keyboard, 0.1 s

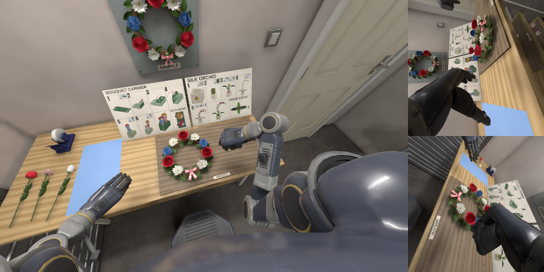R 103 528 300, -1 99 16, -100 -2 8, 0, tips 21 44 80, 18 48 124, 6 43 74, -10 40 67, -22 39 60. L -356 574 135, -40 73 56, -75 9 -66, 96, tips 15 12 123, 21 -106 124, 4 -106 125, -13 -107 122, -28 -104 102. Base. Head -15 55. Camera 709, 0 82 57, 100 0 0

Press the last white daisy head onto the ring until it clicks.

R> d8 r1 w3 l1
